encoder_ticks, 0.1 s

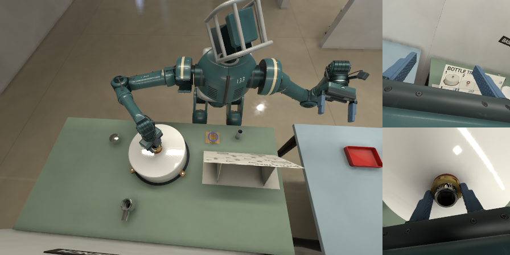R joints 88 78 -84 118 -89 93 162, 379 -352 887, 1 1 -100, -84 54 -1, 53. L joints 0 57 72 137 -89 88 21, 324 402 1159, 95 -19 -24, -16 -97 16, 110. Torso joints 301. Base. Camera 723 -113 1736, -48 -6 -87, -6 100 -3
3046,2937,1095,3386,1039,3107,3896,53,2048,2691,2863,3605,1031,3053,2291,110,301,0,0,2048

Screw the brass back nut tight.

3046,2937,1095,3388,1033,3108,3898,70,2048,2692,2863,3605,1031,3053,2291,110,301,0,0,2048
